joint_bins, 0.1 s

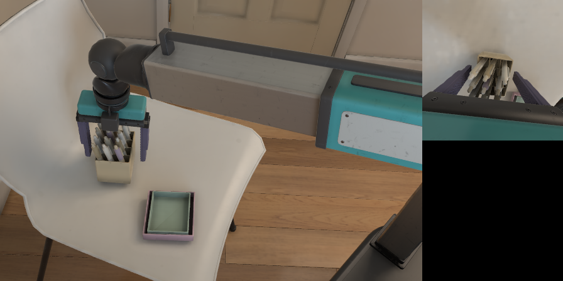R joints 71 79 266 -1 -76 -115, 309 -745 516, 1 -5 -100, -70 71 -4, 111. Torso joints 419. Camera 632 -203 1252, -52 -43 -74, -71 70 9

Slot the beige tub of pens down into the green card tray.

128 128 128 128 128 128 142 128
